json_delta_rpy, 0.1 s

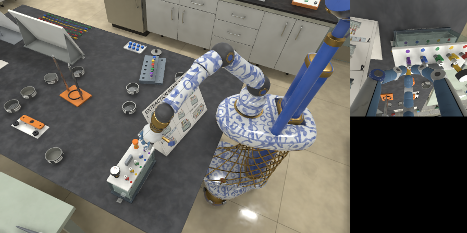R 571 326 1010, 32 0 -95, 75 61 25, 12, tips 0 -13 145, 13 7 146, -13 7 146. Base. Camera 426 884 1924, 3 -63 -78, -100 -9 4

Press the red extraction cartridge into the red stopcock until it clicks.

{"arm": {"position": {"x": 0.1, "y": 0.0, "z": 0.4}, "grip": 0.12, "thumb": {"thumb_x": 0.0, "thumb_y": -1.5, "thumb_z": 0.3}, "index": {"index_x": 1.3, "index_y": 0.8, "index_z": -0.1}, "middle": {"middle_x": -1.3, "middle_y": 1.3, "middle_z": 0.0}}}
